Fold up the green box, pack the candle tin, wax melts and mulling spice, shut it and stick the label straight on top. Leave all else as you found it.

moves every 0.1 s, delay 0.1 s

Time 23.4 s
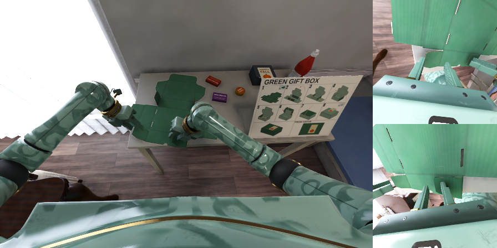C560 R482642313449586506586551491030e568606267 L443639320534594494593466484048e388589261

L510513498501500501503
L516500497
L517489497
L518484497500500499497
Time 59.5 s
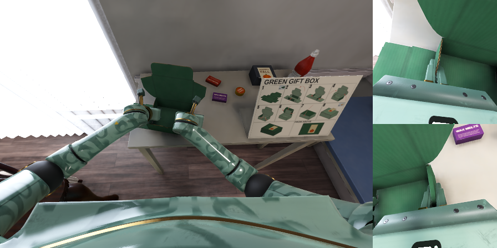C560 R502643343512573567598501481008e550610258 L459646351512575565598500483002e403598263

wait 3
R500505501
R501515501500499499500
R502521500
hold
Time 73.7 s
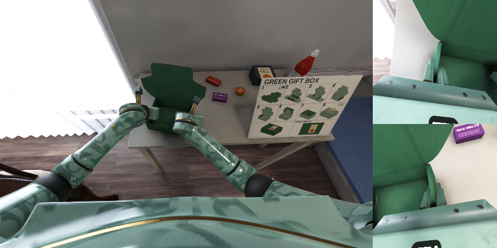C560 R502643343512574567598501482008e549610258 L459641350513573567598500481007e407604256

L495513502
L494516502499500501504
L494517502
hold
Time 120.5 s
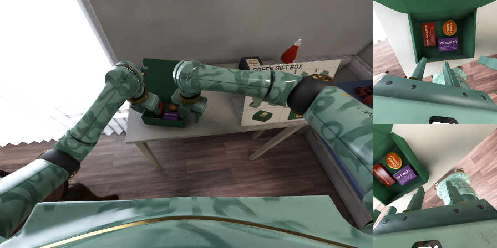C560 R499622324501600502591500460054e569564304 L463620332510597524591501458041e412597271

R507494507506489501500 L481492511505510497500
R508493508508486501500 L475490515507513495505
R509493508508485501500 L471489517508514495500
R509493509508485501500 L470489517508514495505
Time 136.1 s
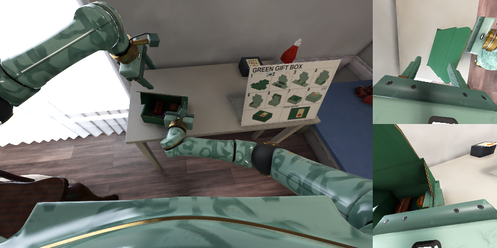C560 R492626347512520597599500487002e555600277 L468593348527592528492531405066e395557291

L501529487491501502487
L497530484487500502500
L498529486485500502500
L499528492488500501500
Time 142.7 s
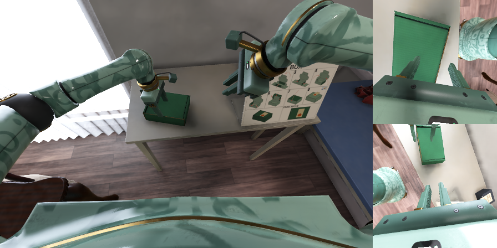C560 R525580324467588534511468594020e613540287 L473624338522598500483504402071e406568293

L507497503517501495500
L507497503517501495497
L507497502517501495500
L506497502517501495497
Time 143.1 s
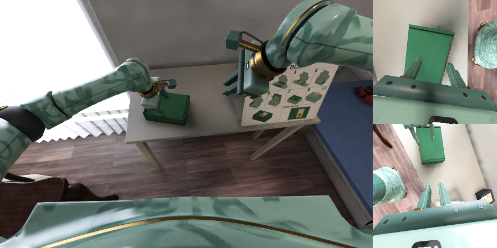C560 R525580324467588534511468594020e613540287 L476623340529593524482530406062e400572288

L506496502518501495500
L507496502518501494496
L507496502517501494500
L506495502517500495497
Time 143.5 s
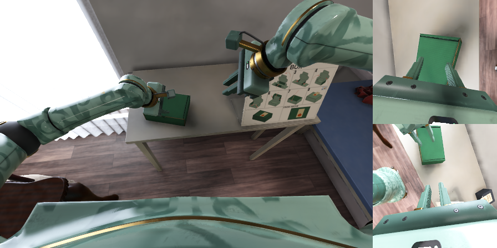C560 R525580324467588534511468594020e613540287 L479621341537580547485555418055e396578281

L507495502518500495500
L507495501518501495497
L506494501518501495500
L506494501517501495496
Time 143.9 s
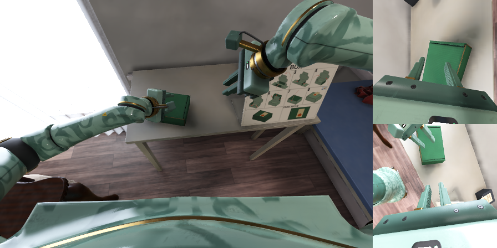C560 R525580324467588534511468594020e613540287 L482619341543562566489576436049e394585273

L506494501518501495500
L506493501518501495497
L506494500518500495500
L506494500517500495500
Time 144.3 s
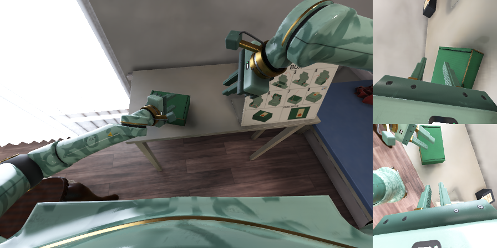C560 R525580324467588534511468594020e613540287 L485616342548539578495591458042e395592265

L505494500515501496500
L503495500513501497500
L502497499
L501499499502500500497
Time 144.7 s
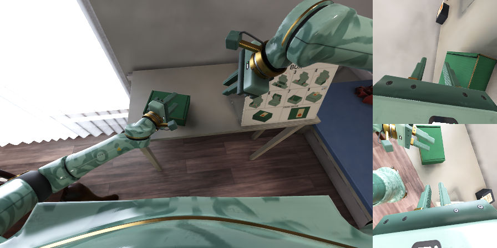C560 R525580324467588534511468594020e613540287 L487614342551520584499597477042e399599256

hold
hold
hold
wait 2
B503499498
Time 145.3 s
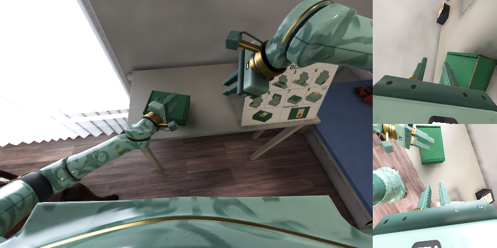C560 R525580324467588534511468594020e613540287 L487614342550520584499598478039e399600256

B506498496
B509498494
B512497492
B515496490
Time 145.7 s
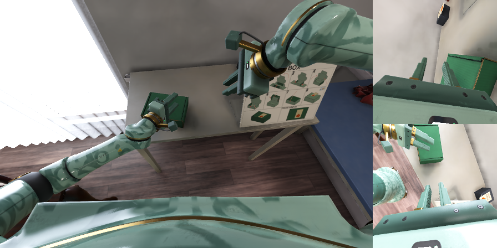C560 R525580324467588534511468594020e613540287 L487614342550520584499598478039e399600255

L500500500 B517495488
B519495487
B522494485
B524493484
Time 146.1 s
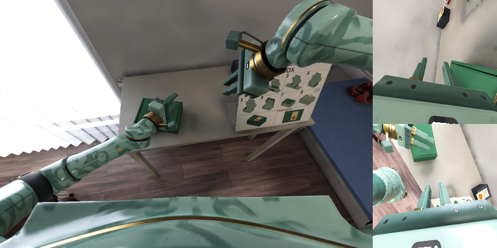C560 R525580324467588534511468594020e612540287 L487614342550519584499598478039e399600254

B525493483
B526493482
B527492482
B528492482
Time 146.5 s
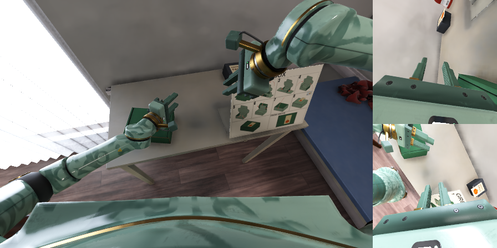C560 R525580324467588534511468594020e612540287 L487614342550520584499598478039e399600253

B529492481
B528492480
B528492481
B527492482
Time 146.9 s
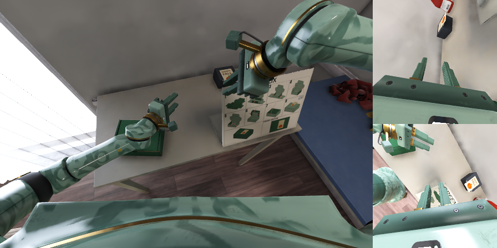C560 R525580324467588534511468594020e612540286 L487614342550520584499597478039e398600253

B526493482
B525493483
B523493484
B521494486
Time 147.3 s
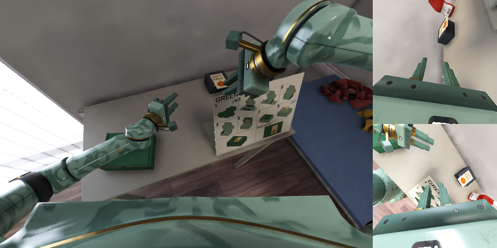C560 R525580324467588534511468594020e613540286 L487614342550520584499597478039e399600254

B519495487
B517496488
B514496490
B512497492
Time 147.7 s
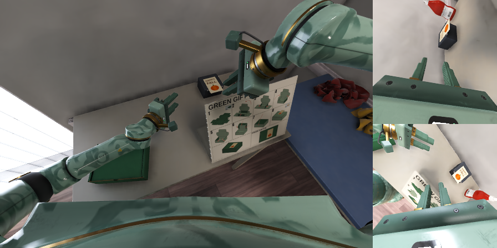C560 R525580324467588534511468594020e613540287 L487614342550520584499597478039e399600254

B509498495
B505498497
B502499498
hold
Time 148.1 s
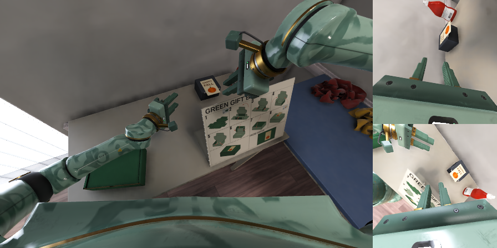C560 R525580324467588534511468594020e613540287 L487614342550520584499597478039e399600255

hold
hold
hold
hold
L508502502
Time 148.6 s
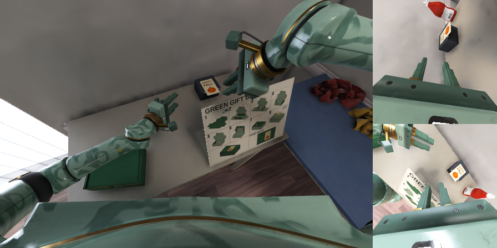C560 R525580324467588534511468594020e613540287 L487614342550520584499598478039e399600256

L516505506501499500500
L525507510502499499500
L533509512502499499500
L536510512502499499500
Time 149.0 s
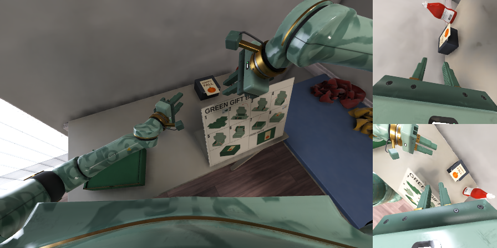C560 R525580324467588534511468594020e613540287 L494616345550518585500598479039e407603257

L537511513502499499500
L536511513502498499500
L534510512
L528509509501499499500
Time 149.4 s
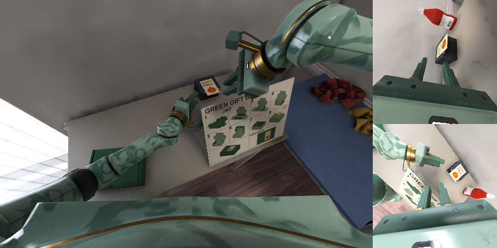C560 R525580324467588534511468594020e613540287 L510621351548514586502598483039e426608259

L520506507
L509503503
hold
hold
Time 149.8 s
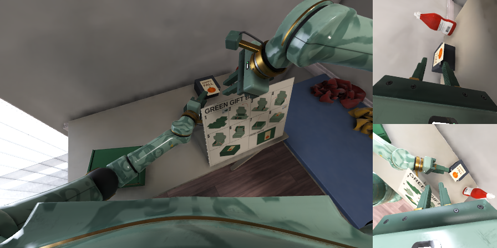C560 R525580324467588534511468594020e613540287 L519624354548513587503599484039e437608260

L504504503502500501497e507499502
L509509506505499501492e516499501
L512513508507499502500e523498502
L514515508507500503495
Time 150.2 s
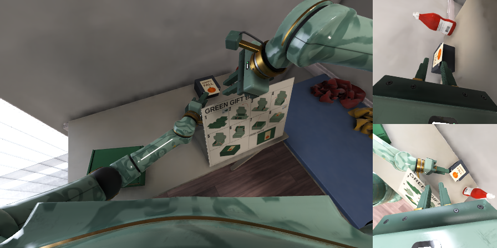C560 R525580324467588534511468594020e613540287 L521626355547510588502599487031e441608261

L513511510505500502500
L510506512503500501496
L507503514502500501500
L506501515501500500496
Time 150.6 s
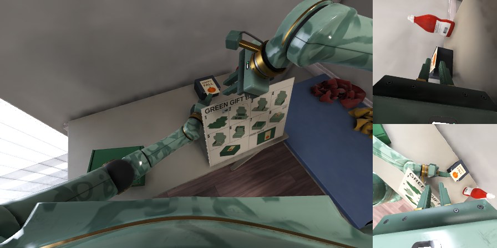C560 R525580324467588534511468594020e613540287 L526631360547505588499600495022e450604267

L506501514
L505500512500500501500
L503499507
L501499502500500500500
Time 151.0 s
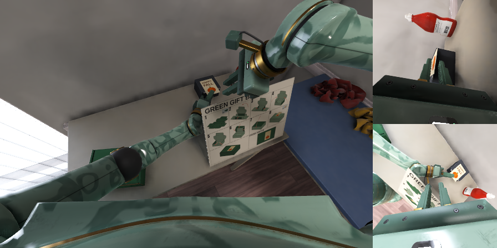C560 R525580324467588534511468594020e613540287 L529632366547504588498600497018e455598273

hold
L500500499500500500482
hold
hold
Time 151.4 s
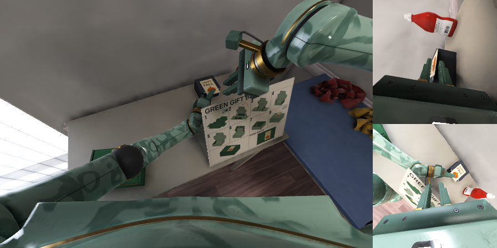C560 R525580324467588534511468594020e613540287 L529632367547504588498600497016e456598274

L500499500
L500498500
L499492498499500500500
L498486497497500500500
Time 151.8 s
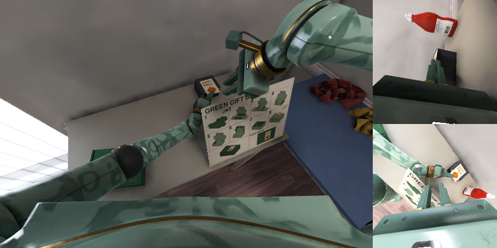C560 R525580324467588534511468594020e613540287 L529631367546503588499600497000e456598274

L493480495496500499500
L488476493496500499500
L478476491498500499500
L472477489499500499500
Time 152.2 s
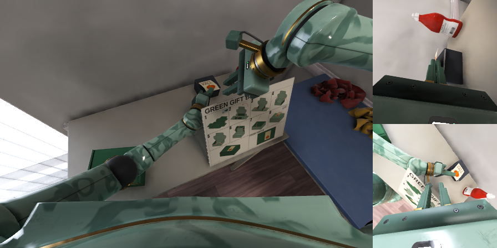C560 R525580324467588534511468594020e613540287 L526623365547508588500600491000e450604267

L475483490499500500500
L482489493499500500500
L491494496
hold
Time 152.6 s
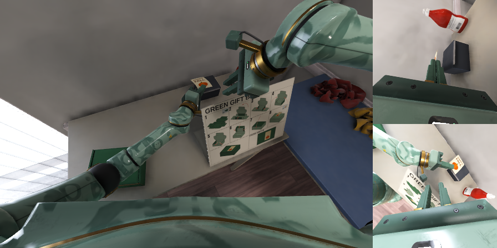C560 R525580324467588534511468594020e613540287 L516616361547509588502599489000e437607263

hold
hold
L492499496
L483498491
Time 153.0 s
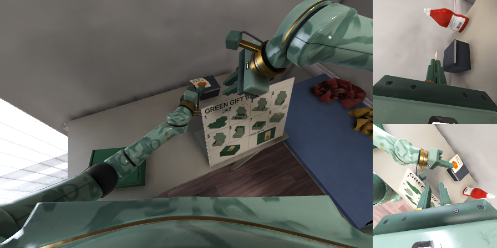C560 R525580324467588534511468594020e613540287 L515615361547509588502599489000e436607263

L472497486499500500500
L464496481
L460496477
R499500499500500500497 L458496474500501500500
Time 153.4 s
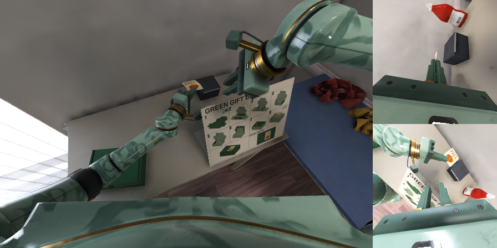C560 R525580324467588534511468594020e613540287 L504614355547510588502599488000e424608259

R492499496500500501497 L460497470500502500500
R483499492499499502497 L463498466500502500500
R472499488499498503500 L466499463500503499500
R462499484498498504495 L470500461500504499500
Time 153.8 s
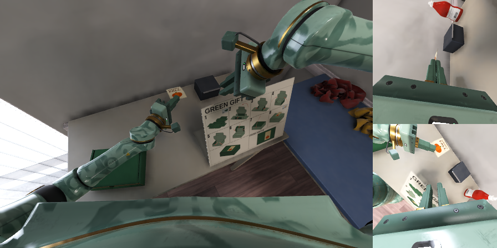C560 R521580322466588533511469594014e611540289 L487613341549511587501599487000e405606247

R456500481498498504500 L472500459501504500500
R454501480498497504500 L472501458501504500500e473484457
R453503480498497505500 L473501457500504500500e477483453
R454506480498497505492 L474501457500504500500e487484445
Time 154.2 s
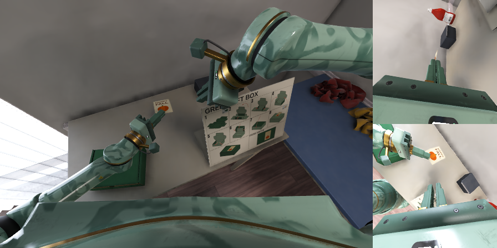C560 R503580314460587529509472596008e598540299 L474614323554511584501599487000e391600229

R456511480498497505500 L474500458501504500500
R457516480498497505500 L474501458501504500500
R459521482498498505500 L473503457500504500500
R462526483498498505500 L472503457500504500500
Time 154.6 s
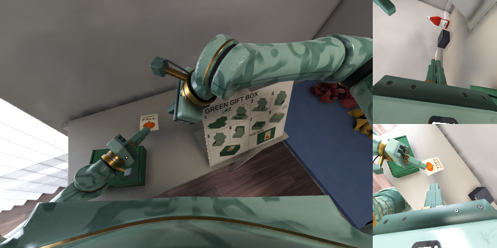C560 R483585305452585524507476597000e580545306 L462614305559510580500599487000e390593202

R465530485498498504500 L472503457500504500500
R466534486498498503500 L472502457500504500500
R468535486499498504500 L472502458501504500500
R469535486499498504500 L472503459501504500500
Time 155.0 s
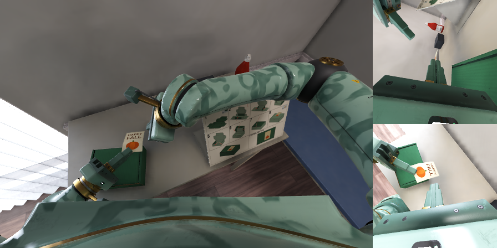C560 R467598298447582519505480598000e566558307 L450615286564511576499599486000e401583177

R471534487499498503500 L472508467
R473532488499498503500 L472514478500501500500
R480525491499498503500 L476515489
R487517494 L483513496
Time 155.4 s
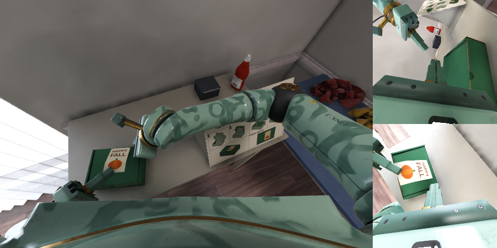C560 R453613292442580516503482598000e555571302 L438618271567511574498599487000e403575169

R494508497 L491508499
R499503499
hold
R501500501
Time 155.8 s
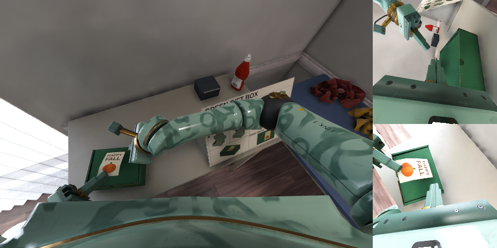C560 R449617290441579515502483598000e552575300 L433621270567511573498599487000e403576170

hold
hold
hold
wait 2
R493501500 L500506499499500500500
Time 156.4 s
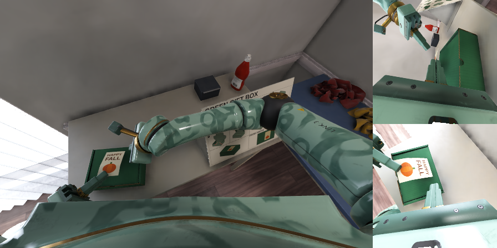C560 R449617291441579515502483598000e552575300 L433622270567511574498599487000e403576170

R484504500 L500513498498500499500
R472506499 L499516498498499499500
R465508498 L499514498498499500500
R464510497 L500508499
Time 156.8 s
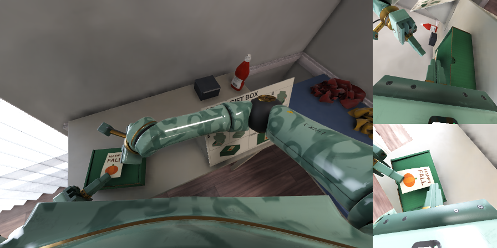C560 R440619290441579515502483598000e546576299 L433627269566512574499599485000e403578171

R467512498 L500503499499500500500
R479516499
R491520499
R498520499 L501499500
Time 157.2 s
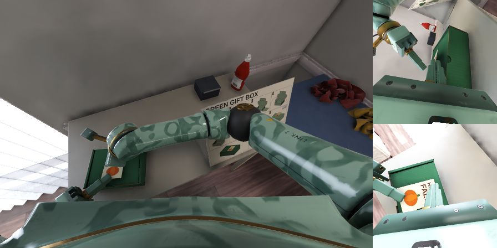C560 R429626290441579515502483598000e533578294 L433629269566513574499599484000e404578172

R500517499
R500509500
R501508501
hold
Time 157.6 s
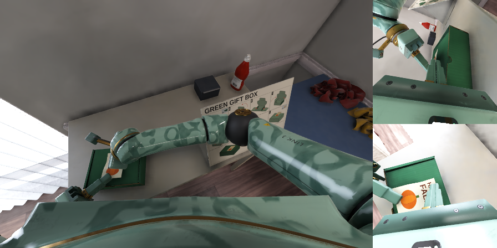C560 R428630289440579515502482598000e532581292 L433628270566513574499599483000e403578172

hold
L500499499500500500513
hold
hold
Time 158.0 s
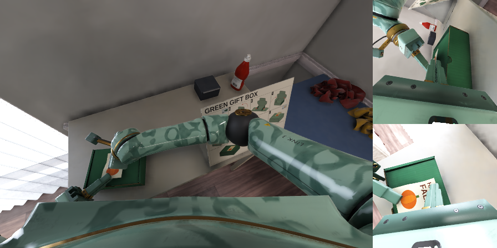C560 R428630289440578515502482598000e533581292 L433628270566513574500599483013e404579172

L500500500
hold
hold
L499499497500501501500
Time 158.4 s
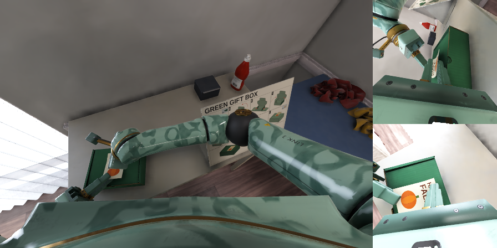C560 R428630289440578515502482598000e533581292 L433628269566513574500599483013e404578172

L497499490499501501500
L495498485498500501500
L493497483498500502500
R501505501 L487494485496501504507
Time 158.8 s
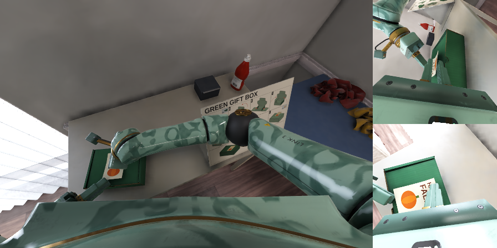C560 R428630290440578516502482598000e533581292 L431628264566515573498598482013e403575169

R501500501 L477488491493501506500
R501494501 L468483495491501508516e483469495
R500489501 L462479496489501510500e491472493
R501489496 L460478495488502510522e501484493
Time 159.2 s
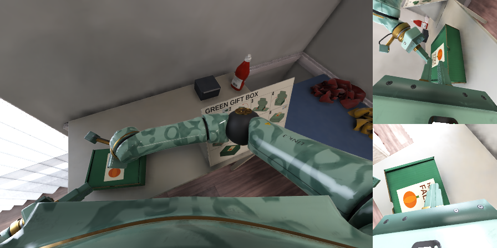C560 R428628290441579515503483598000e533580292 L420622260565531569487594470028e398563166

R501492489 L461480494489502510500e506495494
R501498483 L466483495491501509503e503497497
R502506481 L476488497493500506500e501498498
R502511484 L486492498496500503500e500501501
